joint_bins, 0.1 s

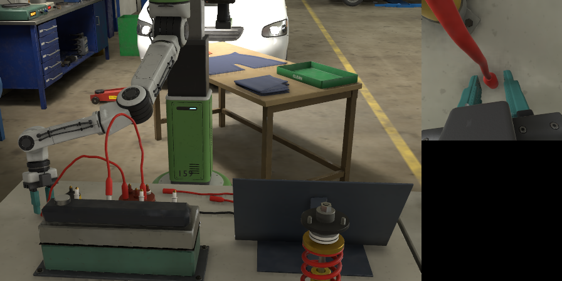R joints 4 63 94 69 -51 -80 -129, 746 -355 791, 23 9 -97, 74 -66 11, 36. Torso joints 483. Base. Camera 2138 318 1578, -93 -9 -36, -9 100 -1

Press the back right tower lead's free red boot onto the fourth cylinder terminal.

128 128 128 128 128 128 128 5 128 128 128 128
